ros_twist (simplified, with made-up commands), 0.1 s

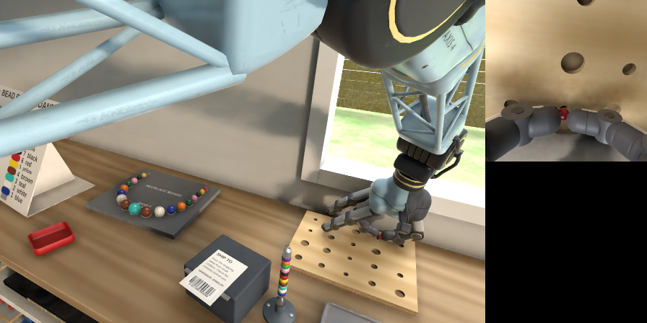R 922 -319 21, 20 12 -97, -15 99 9, 4, tips 0 -17 158, 30 118 163, 0 11 160, -30 116 164. Camera 277 -290 480, 79 42 -44, 48 -88 3

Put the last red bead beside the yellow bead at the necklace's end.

twist: {linear: {x: 0.001, y: -0.004, z: 0.066}, angular: {x: 0.00, y: 0.00, z: 0.00}}
gripper: {position: 0.000}
thumb: {thumb_x: 0.000, thumb_y: 0.000, thumb_z: 0.000}
index: {index_x: 0.000, index_y: 0.000, index_z: 0.000}
middle: {middle_x: 0.000, middle_y: 0.000, middle_z: 0.000}
ring: {ring_x: 0.000, ring_y: 0.000, ring_z: 0.000}
